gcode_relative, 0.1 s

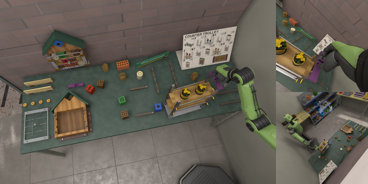R 650 -319 408, -9 -4 -100, 92 -39 -7, 14, tips 15 35 124, 23 64 125, 7 64 124, -10 36 60. Base. Camera 579 344 1381, 29 -25 -92, -65 -76 -1

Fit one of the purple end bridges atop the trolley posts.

G91 G1 X-0.5 Y0.3 Z-0.8 A0.1 B-0.4 C0.0 S0.0
